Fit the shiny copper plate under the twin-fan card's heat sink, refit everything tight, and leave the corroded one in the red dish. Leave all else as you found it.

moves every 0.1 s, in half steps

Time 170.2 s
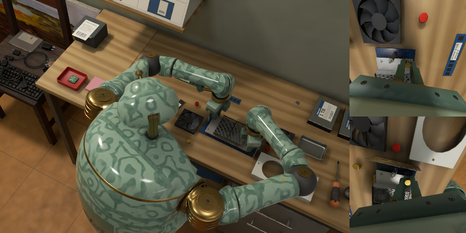C556 R582848446500600500493500400015e603777378 L552847485500600500563500577014e483794507

L498496498500504500500
hold
hold
R496496500
R496494500
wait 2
R498498498500500500500 L498498498
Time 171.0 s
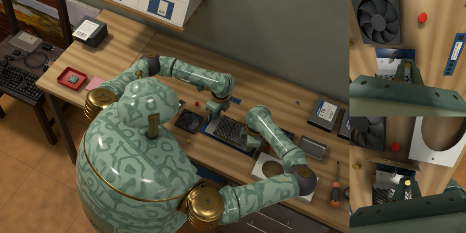C556 R582848446500600500493500400015e603777378 L552847485500600500564500577014e483794507

hold
hold
hold
R498496500500450500510 L500494498500450500510
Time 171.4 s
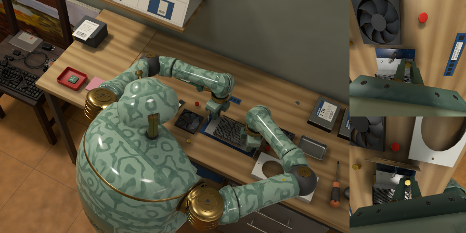C556 R582848446500600500498500400015e603777378 L552847485500600500560500580014e483795507

R500494502500400500500 L500494498500400500500
R500494500500382500500 L498496500500384502500
R500498500500382500500 L498500500500382502500
R500500500500382500500 L500500500500382502500
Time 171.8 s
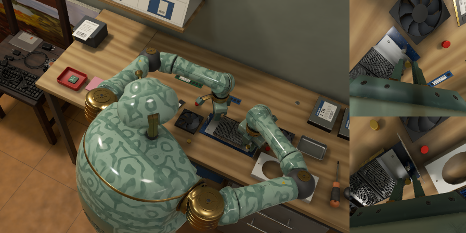C556 R582847446500600500576500434025e603782378 L552846485500600500477500597024e484789508

R500500498500382500500 L500498498500382502500
R498498498500380500500 L498498498502380500500
R498498498500380498500 L498500500502380500500
R500500500500382498500 L498500500500382502500
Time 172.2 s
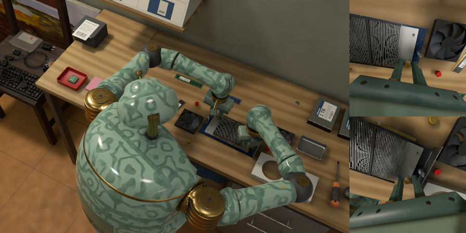C556 R581847446500600500598500518025e602787377 L552846485500600500410500543024e485784509

R500500500500382500500 L500498500500382502500
R500500500500380500500 L500498500500380500500
R500498498500380498500e494530498 L498498500500380500500
R498498498500382498500 L498498500500382502500
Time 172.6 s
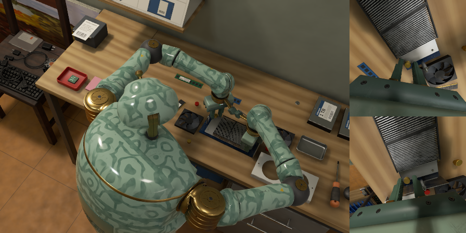C556 R582847446500600500547500588025e601792376 L552846485500600500410500455024e485778509

R498500500500380498500 L498498498500380502500
R500500500500382500500 L498500500500382502500
R500498500500382500500 L498500500500382502500
R500498500500384498500 L500498500502384500500e510464492
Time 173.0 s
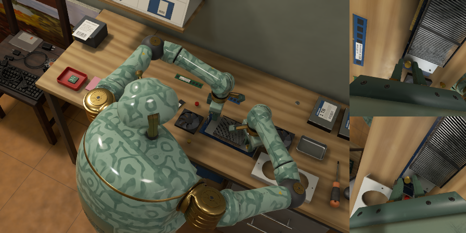C556 R582847446500600500461500592025e600797376 L552847485500600500478500402024e487773509

R498500498500380498500 L500498500502380500500
R498498498500380500500 L498498498500380500500
R500498500500382500500e488530502 L498498500500382502500
R500500500500380500500 L498498500500380502500
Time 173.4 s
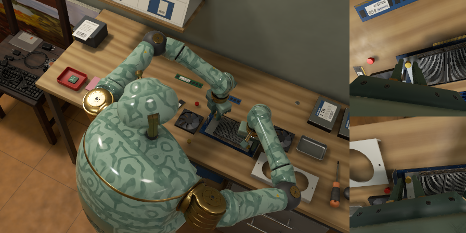C556 R582847446500600500403500526025e598803376 L552846485500600500563500422024e489765507

R500500500500390498500 L500498500500390500500
R500498500500430498500 L498498500500432500500
L498500500500476500500
hold
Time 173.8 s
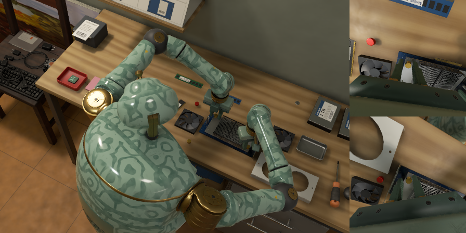C556 R582847446500600500401500484025e596806377 L552846485500600500589500455024e490761505

hold
R498498498502550500485 L500498498500550500485
R498498498502600500500 L500498498500600500500
R502498500500618500500 L498498500500618498500e492526510
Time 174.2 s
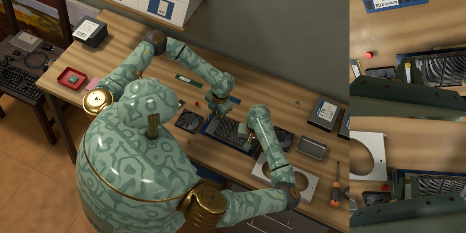C556 R581847446500600500405500530015e598803376 L552846484500600500559500419015e489765506

R502498500500618502500 L498498500500618498500
R500498500500622500500e508480498 L498498500500620500500
R500498498500620500500 L500498500500618500500
R500498498500622500500 L500498500500620498500
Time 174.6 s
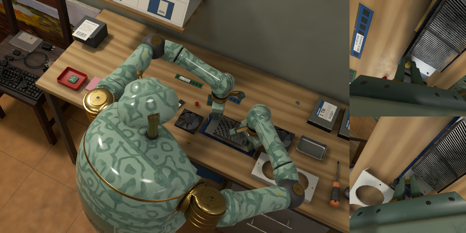C556 R582847446500600500465500594015e599798376 L552846484500600500474500404015e487771508

R500498500500620500500 L500498500498618498500
R500498500500620500500 L500498500498620500500
R500498500500620500500 L500498498500620500500
R500498500500618500500 L500498498500618498500
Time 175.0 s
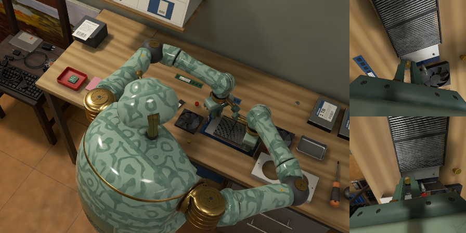C556 R582847446500600500552500585015e601792376 L552847485500600500408500461015e486778509

R500498500500618500500e504482500 L500498498498620498500
R500498500500618500500 L500498498498618498500
R500498500502620500500 L500496498500618498500
R500498500502618500500 L500496498500618498500
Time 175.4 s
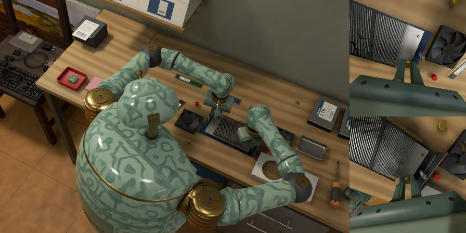C556 R582847446500600500599500513015e602788377 L552847485500600500412500547015e485784509

R500498500500618500500 L500496498500620498500
R500498500500618502500 L500496498498618498500e498518498
R498498500502620500500 L500496498498620500500
R498498500500620500500 L500496498500620500500
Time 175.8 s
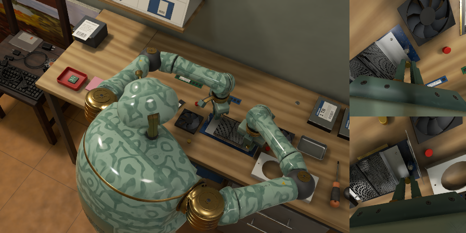C556 R582848446500600500572500431015e603782378 L552847485499600500482500598015e484789508

R498500498500618500500 L498496498500618498500
R498498498500620500500 L500496498498620498500
R498500498500610500500e500484502 L500496498498612498500
R498500500502570500500 L500496498500570498500
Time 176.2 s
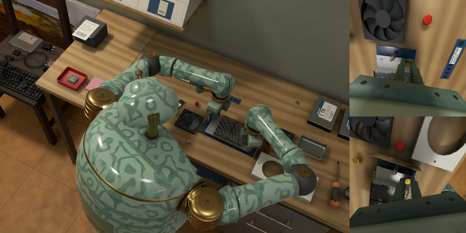C556 R582848446500600500498500400015e603777379 L552847485500600500560500580015e484794507

R500498500502526500500 L500496498500524500500
L500496498500504500500
hold
R498498498500490500510 L498496498500492500510
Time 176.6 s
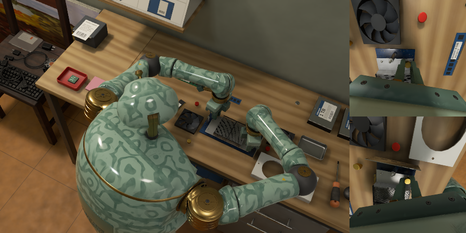C556 R582848446500600500494500400017e603777378 L552847485500600500563500577015e484795507

R498498498500450500500 L498496498500450500500
R498500500500406500500 L498498498500404500500
R500500500500384500500 L498500500500384500500
R500500500500380500500 L500500500500380502500
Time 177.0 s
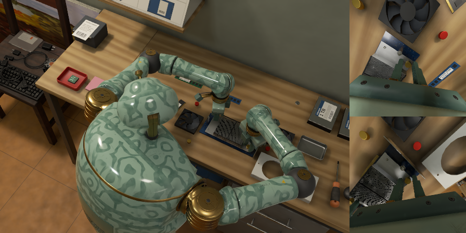C556 R582848446500600500559500419025e603780378 L552846485500600500499500600025e484791508

R500498498502380500500 L498500500500380502500
R500498498502380498500 L498498500500380502500
R500498500500382498500 L498498500500382500500
R500500500498382498500 L498500500502382500500
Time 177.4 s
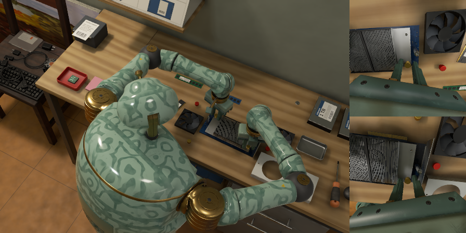C556 R582847446500600500600500495025e602785377 L552847485500600500422500562025e484786509

R498500500500382500500 L500500500500382502500
R498498500500380500500 L500498498500380502500
R500500498500382498500e496530498 L498498498500382502500
R500500498500380498500 L498498498500380500500
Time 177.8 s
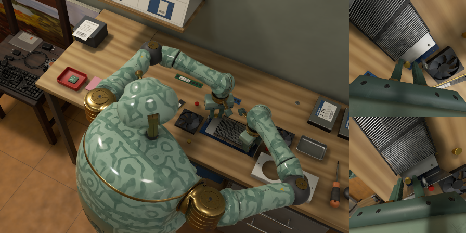C556 R582848446500600500566500575025e602791377 L552847484500600500403500477025e485780509

R500500500500380500500 L498498500502380500500e506466498
R498498500500380500500 L500498500502380502500
R498498498500382498500 L500498500500382502500
R500500500500382498500 L498500500500382500500
